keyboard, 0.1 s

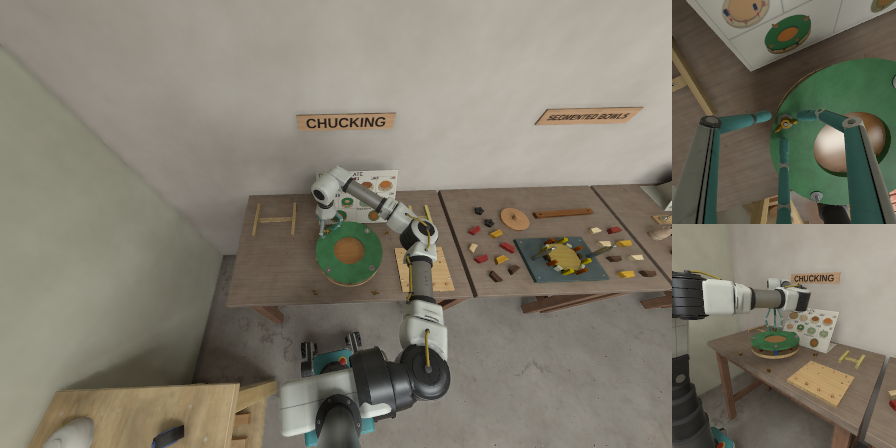R -42 894 522, -1 100 1, 65 1 -76, 46, tips 0 -29 199, 25 15 199, -26 15 200. Base. Head -10 58. Camera 1006, 0 85 53, 100 0 0

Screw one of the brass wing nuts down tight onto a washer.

> a1 r1 w1 q4
